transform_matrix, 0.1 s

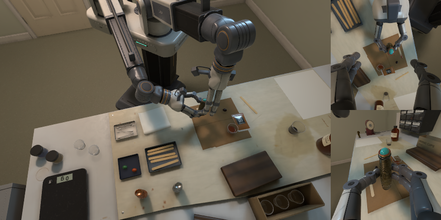R 349 572 106, -41 85 -34, 90 44 1, 20, tips 0 -19 144, 12 17 146, -12 19 146. L 360 589 214, 0 -4 -100, -94 -35 1, 114, tips 0 66 147, 12 -65 147, -12 -66 148. Camera 734 647 728, -41 -28 -87, -52 85 -3
right matrix: -0.154 0.897 -0.414 0.349 0.301 0.441 0.846 0.572 0.941 0.005 -0.338 0.106; gripper: 0.020; thumb: 0.000 -0.019 0.144; index: 0.012 0.017 0.146; middle: -0.012 0.019 0.146
left matrix: 0.354 -0.935 0.001 0.360 -0.934 -0.354 -0.041 0.589 0.038 0.014 -0.999 0.214; gripper: 0.114; thumb: 0.000 0.066 0.147; index: 0.012 -0.065 0.147; middle: -0.012 -0.066 0.148

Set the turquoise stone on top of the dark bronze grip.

right matrix: -0.160 0.897 -0.411 0.348 0.306 0.441 0.844 0.571 0.938 0.010 -0.345 0.084; gripper: 0.005; thumb: 0.000 0.002 0.135; index: 0.012 -0.001 0.138; middle: -0.012 -0.002 0.138
left matrix: 0.438 -0.897 0.054 0.350 -0.887 -0.441 -0.135 0.594 0.145 0.011 -0.989 0.204; gripper: 0.099; thumb: 0.000 0.059 0.146; index: 0.012 -0.055 0.146; middle: -0.012 -0.057 0.147
